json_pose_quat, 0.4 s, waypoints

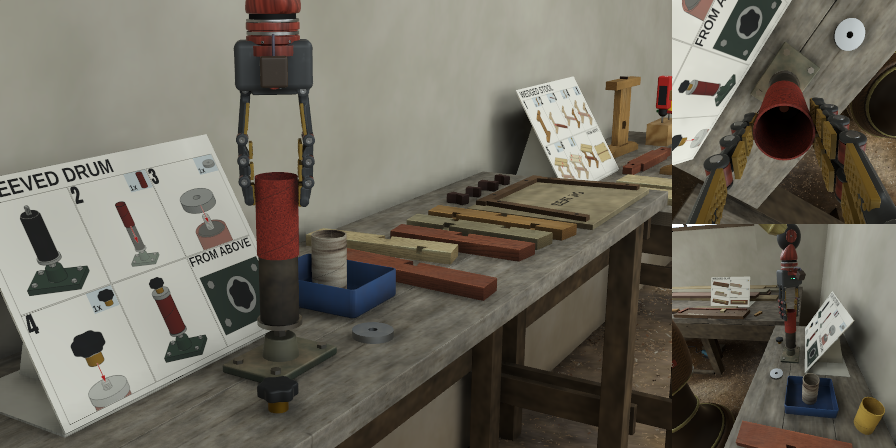R 643 291 234, 0 0 -100, -70 -71 0, 52. Camera -155 1088 475, 64 -73 -25, -75 -66 -1
{"arm": {"position": [0.643, 0.291, 0.234], "rotation": [0.002, -0.925, 0.380, -0.001], "gripper": 0.052}}

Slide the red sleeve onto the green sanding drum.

{"arm": {"position": [0.643, 0.291, 0.174], "rotation": [0.000, -0.926, 0.377, 0.003], "gripper": 0.048}}
